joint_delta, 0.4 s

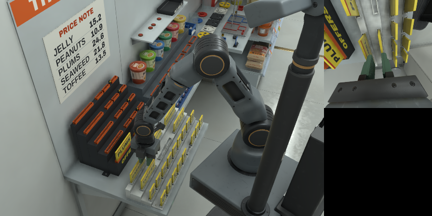R joints -38 28 122 -1 29 -70, 359 232 937, 1 0 -100, -95 -32 -1, 20. Torso joints 575. Base. Camera -229 786 1897, 51 -56 -66, -74 -67 0

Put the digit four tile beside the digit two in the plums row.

R384519530507450610500 B500500500
